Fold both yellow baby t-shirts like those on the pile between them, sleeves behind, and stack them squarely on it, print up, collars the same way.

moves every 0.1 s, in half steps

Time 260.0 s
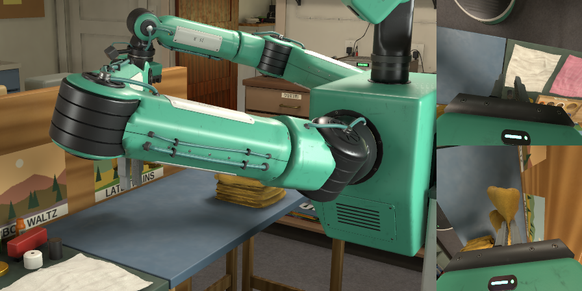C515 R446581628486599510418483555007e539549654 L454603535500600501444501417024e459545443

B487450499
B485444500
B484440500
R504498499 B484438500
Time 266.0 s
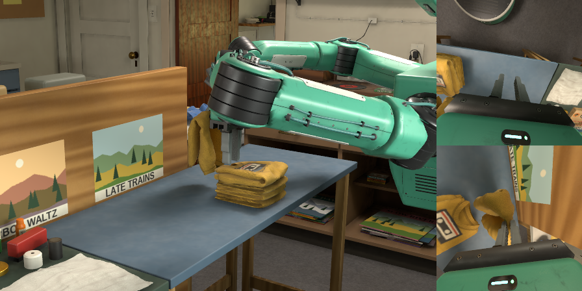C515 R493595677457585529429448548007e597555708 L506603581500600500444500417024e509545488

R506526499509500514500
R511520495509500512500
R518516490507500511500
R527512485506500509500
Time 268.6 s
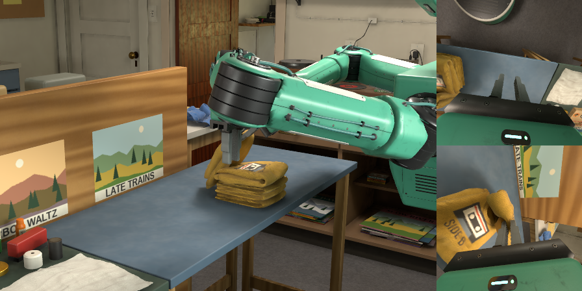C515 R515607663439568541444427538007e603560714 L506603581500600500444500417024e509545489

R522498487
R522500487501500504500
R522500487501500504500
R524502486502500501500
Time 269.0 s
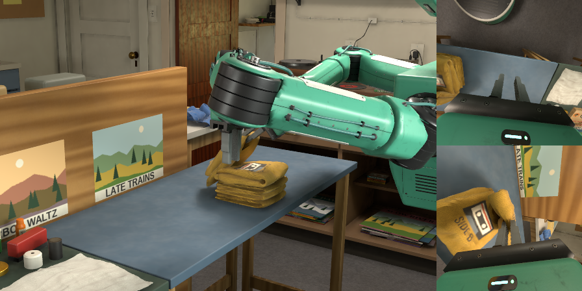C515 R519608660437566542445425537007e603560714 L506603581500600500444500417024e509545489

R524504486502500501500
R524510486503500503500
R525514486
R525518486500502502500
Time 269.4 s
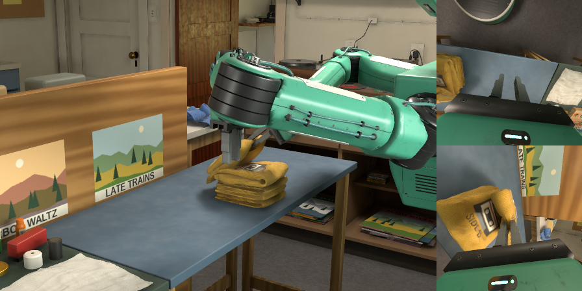C515 R524610657436564543447423536007e602562714 L506603581500600500444500417024e509545489

R524520486501500504500
R522520487
R520516487502500501500
R520516487502500501500
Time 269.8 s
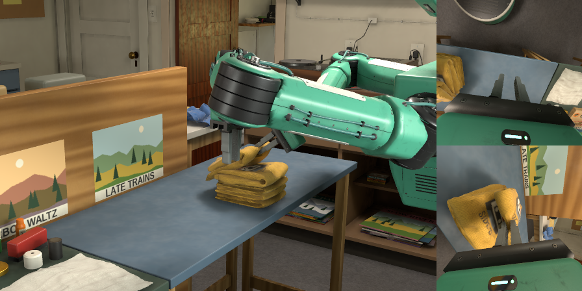C515 R528614654435563543448422535007e600564713 L506603581500600500444500417024e509545489

R520516489
R519516492500500502500e495506495
R516514490501500504500
R514512491
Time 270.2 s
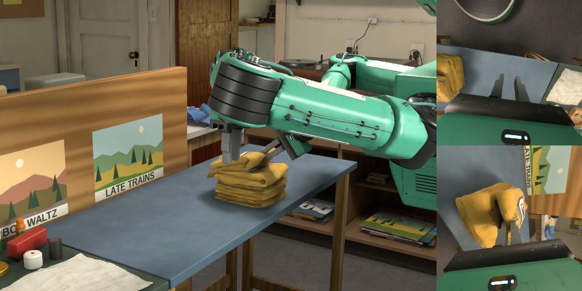C515 R531618652434561544449421534007e599566712 L506602581500600500444500417024e509545489

R515512492
R513510495502500501500
R511508495
R507506496
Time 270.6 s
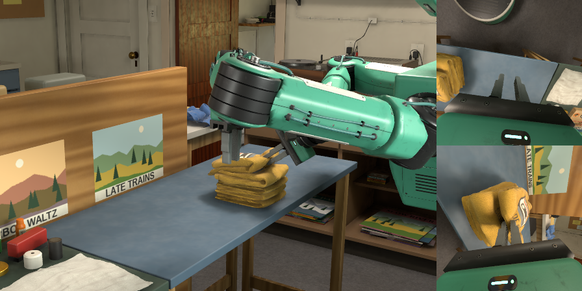C515 R534621650434560545450420533007e598568711 L506603581500600500444500417024e509545489

hold
hold
hold
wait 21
R506500499
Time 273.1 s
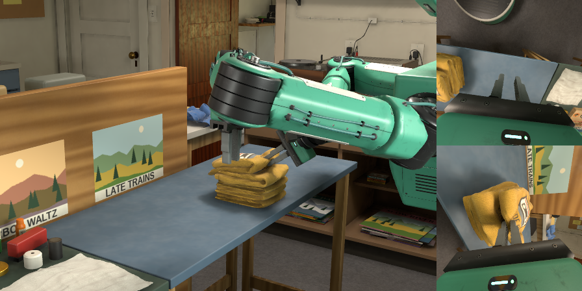C515 R534621650434560545450420533007e598568711 L506603581500600500444500417024e509545489

R508502498500498502500
R509502496500496502500
R509504496500494500500
R511504495500494500500
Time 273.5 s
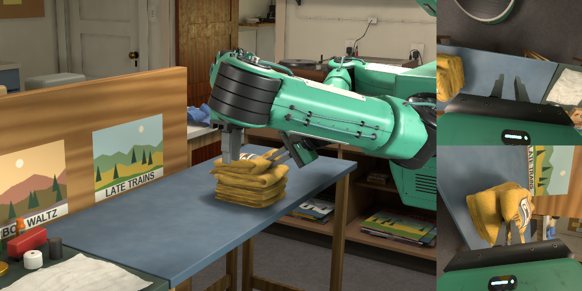C515 R535622649432560543449420531007e598569712 L506603581500600500444500417024e509545489

R511504495500494502500
R511506495500492502500
R511506495
R509504496500494500500
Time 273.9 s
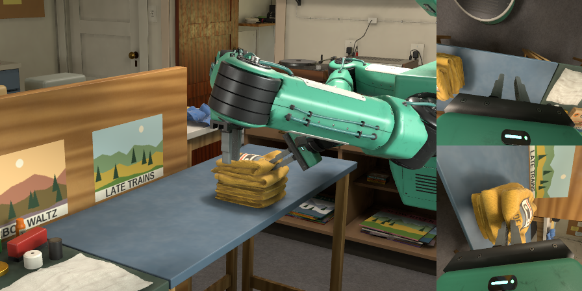C515 R537624648430559540449419529007e599569713 L506603581500600500444500417024e509545489

R507502494
hold
hold
R504498501
hold
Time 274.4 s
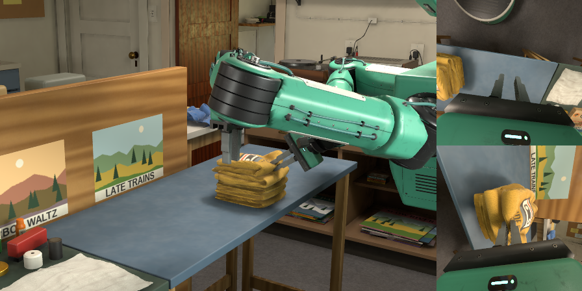C515 R538624648429559539448419528007e600569713 L506603581500600500444500417024e509545489

hold
hold
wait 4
R502498500500498502507
R502498500500498502512
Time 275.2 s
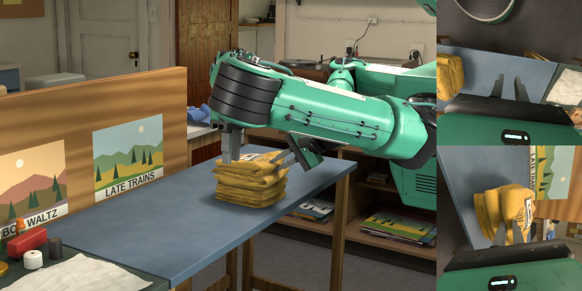C515 R538624648428558538448419528019e600569713 L506603581500600500444500417024e509545489

R504498501
R504496501500498500507
R502494501
R504492499500500500506
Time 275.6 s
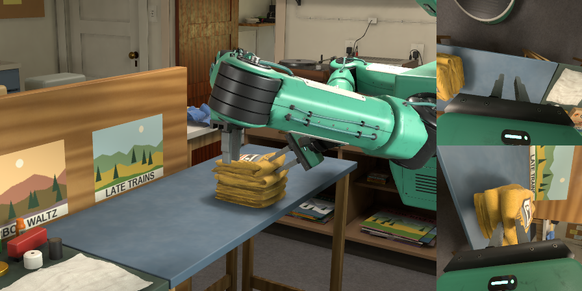C515 R538623648428559537448419527026e600569713 L506603581500600500444500417024e509545489

R508492498
R513492495497500497500
R519490492497500495500
R520486489496500493504
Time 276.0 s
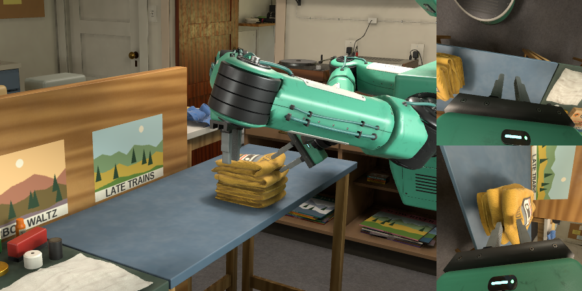C515 R541622646430561537446421529036e600568713 L506603581500600500444500417024e509545489

R524484488495502489500
R526482488492502485500
R526480488490502484500
R522478489490502484500
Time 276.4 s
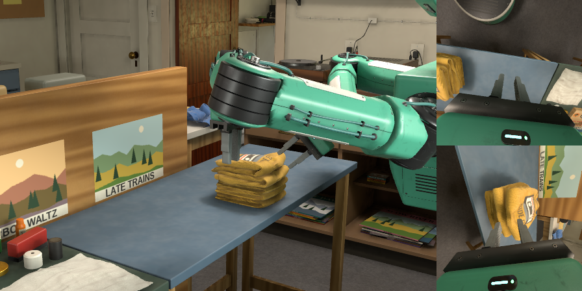C515 R546618643438571534438429534036e601566714 L506603581500600500444500417024e509545489

R517478492490502484500
R511478495490502484500
R507476496490504484500
R505476497492504483500
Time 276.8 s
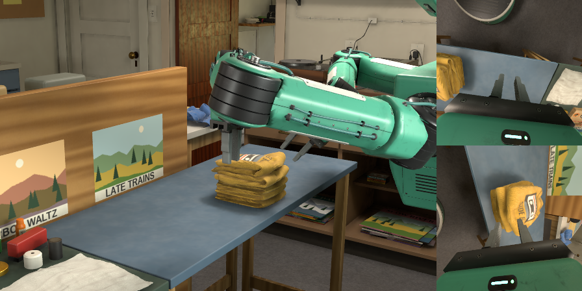C515 R547613642448580529431440540036e602563714 L506603581500600500444500417024e509545489

R505478497492502483500
R504480499491502486500e507488503
R504480501491502488500e510486506
R504482501493502489500
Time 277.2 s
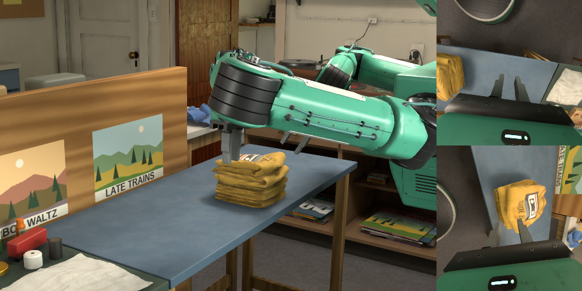C515 R548609642456586525426450544036e603560715 L506603581500600500444500417024e509545489

R504490499
R502496500500500498500
hold
hold
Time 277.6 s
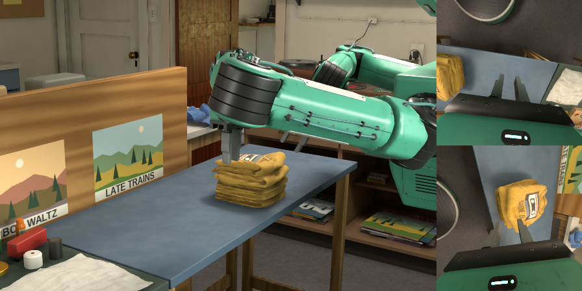C515 R548608642459588524424453545036e603559715 L506603581500600500444500417024e509545489

R505492503500500498507 L502498501500500500509
R508484506497498495518 L502498501500500500521
R508478508496496491500
R509476510498496490512 L504498499500500500514
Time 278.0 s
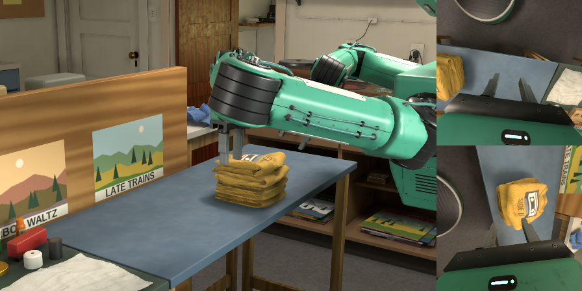C515 R549605643463590522421457544064e605558716 L506603581500600500444500417055e509545489

R510472510497496488500
R511470512495496489513 L502498500500500500516
R511470514495496489500
R513470513495496487513 L504498501500500502514
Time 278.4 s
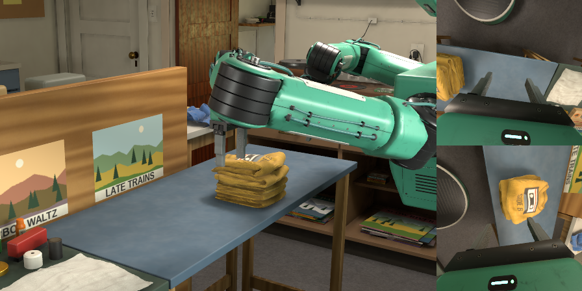C515 R551599646471594518416466543089e608556718 L506603581500600500444501417085e509545489

R511470512495494487500
R510470510495494489510 L502496500500500500512
R510472510495496489500
R510474510496496491508 L502498501500500500509
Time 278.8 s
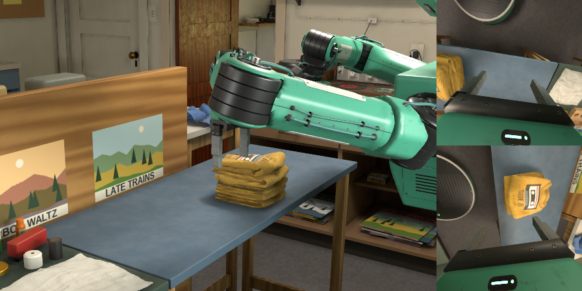C515 R553593648479597513412475541110e610554719 L506602581500600501444501417109e509545488

R509478510496496493500e511484502
R508482508496498493500e513476501
R505488505
hold
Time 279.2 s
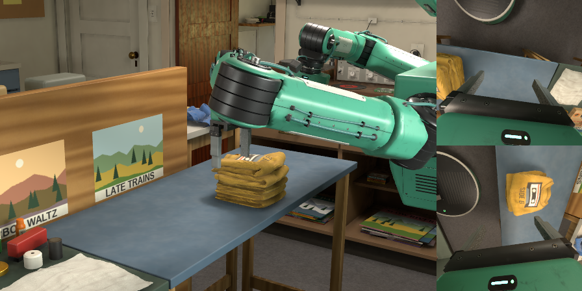C515 R553590650483598511411480540110e613550719 L506603581500600501444501417110e509545488

hold
hold
hold
hold
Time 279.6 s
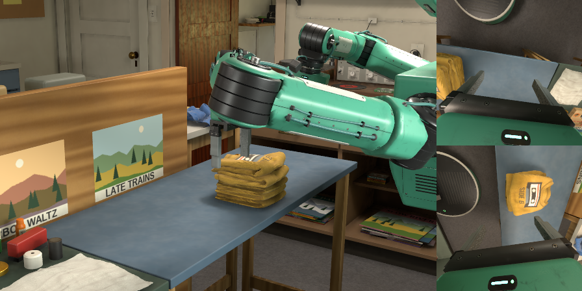C515 R553590650483598511411480540110e613550719 L506603581500600501444501417110e509545488

hold
L502498501
hold
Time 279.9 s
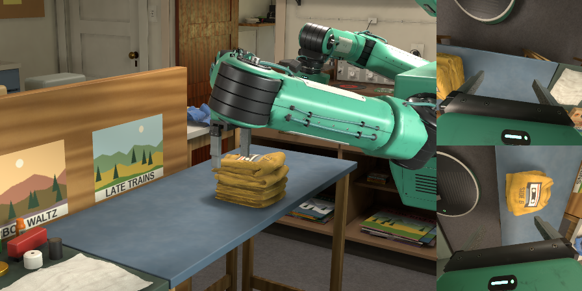C515 R553590650483598511411480540110e613550719 L506603581500600501444501417110e509545489

hold
hold
hold
hold
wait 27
done
